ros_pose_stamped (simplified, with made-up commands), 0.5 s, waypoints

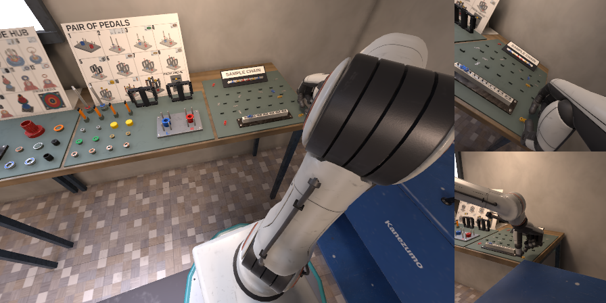R 457 -381 22, 4 5 -100, 99 -13 3, 4, tips 25 48 154, 26 85 156, 9 62 105, -14 57 93, -30 56 85. Base. Camera 11 109 510, 59 -21 -78, -36 -93 -1
pose: {position: {x: 0.4569, y: -0.3811, z: 0.0222}, orientation: {x: -0.750, y: -0.661, z: -0.030, w: 0.004}}
gripper: {position: 0.0039}
thumb: {thumb_x: 0.0246, thumb_y: 0.0479, thumb_z: 0.1545}
index: {index_x: 0.0259, index_y: 0.0845, index_z: 0.1560}
middle: {middle_x: 0.0091, middle_y: 0.0616, middle_z: 0.1054}
ring: {ring_x: -0.0137, ring_y: 0.0570, ring_z: 0.0934}
little: {little_x: -0.0299, little_y: 0.0556, little_z: 0.0847}
base: {forward: 0.0000, left: 0.0000, turn_left: 0.000}

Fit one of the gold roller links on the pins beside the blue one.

pose: {position: {x: 0.4590, y: -0.3728, z: -0.0044}, orientation: {x: -0.750, y: -0.661, z: -0.030, w: 0.003}}
thumb: {thumb_x: 0.0247, thumb_y: 0.0477, thumb_z: 0.1544}
index: {index_x: 0.0258, index_y: 0.0846, index_z: 0.1559}
middle: {middle_x: 0.0090, middle_y: 0.0616, middle_z: 0.1052}
little: {little_x: -0.0304, little_y: 0.0549, little_z: 0.0842}
base: {forward: 0.0000, left: -0.0001, turn_left: 0.000}
